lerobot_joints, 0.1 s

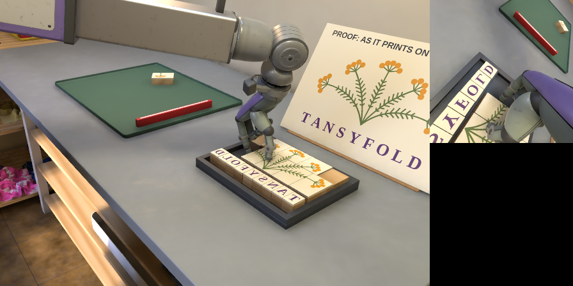R joints 33 80 232 16 -89 -123, 628 -338 38, 0 -32 -95, 2 95 -32, 24, tips 15 15 122, 15 76 123, 7 33 71, -7 29 66, -17 31 57. Torso joints 710. Base. Camera 99 -868 443, 55 70 -46, 79 -61 2
{"j1.pos": 32.7, "j2.pos": 79.8, "j3.pos": 231.6, "j4.pos": 15.6, "j5.pos": -89.2, "j6.pos": -123.4, "grip.pos": 26, "thumb_x.pos": 15.2, "thumb_y.pos": 15.5, "thumb_z.pos": 121.9, "index_x.pos": 15.4, "index_y.pos": 76.2, "index_z.pos": 122.9, "middle_x.pos": 7.1, "middle_y.pos": 33.1, "middle_z.pos": 70.6, "ring_x.pos": -7.2, "ring_y.pos": 28.6, "ring_z.pos": 65.6, "little_x.pos": -17.3, "little_y.pos": 31.0, "little_z.pos": 57.5, "t1.pos": 710.4, "forward.pos": 0.0, "left.pos": 0.0, "turn_left.pos": 0.0}

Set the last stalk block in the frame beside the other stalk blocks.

{"j1.pos": 32.7, "j2.pos": 79.8, "j3.pos": 231.6, "j4.pos": 15.6, "j5.pos": -89.2, "j6.pos": -123.4, "grip.pos": 33, "thumb_x.pos": 15.2, "thumb_y.pos": 11.9, "thumb_z.pos": 121.9, "index_x.pos": 15.4, "index_y.pos": 81.6, "index_z.pos": 122.9, "middle_x.pos": 6.1, "middle_y.pos": 33.7, "middle_z.pos": 80.9, "ring_x.pos": -7.6, "ring_y.pos": 29.5, "ring_z.pos": 70.4, "little_x.pos": -17.3, "little_y.pos": 30.2, "little_z.pos": 63.7, "t1.pos": 710.4, "forward.pos": 0.0, "left.pos": -0.1, "turn_left.pos": 0.0}
